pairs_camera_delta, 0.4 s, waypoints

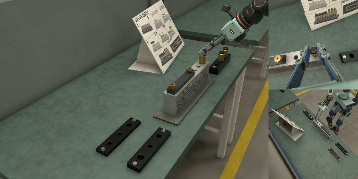R 296 -164 1062, -55 46 70, 52 -46 72, 23. Base. Camera 1410, -5 -86 -51

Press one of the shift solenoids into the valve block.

position x=+1 y=-3 z=-1 rotation rx=-0.3 ry=+0.4 rz=-0.4 grip=-10 | base forward=+0 left=+0 turn_left=+0.0
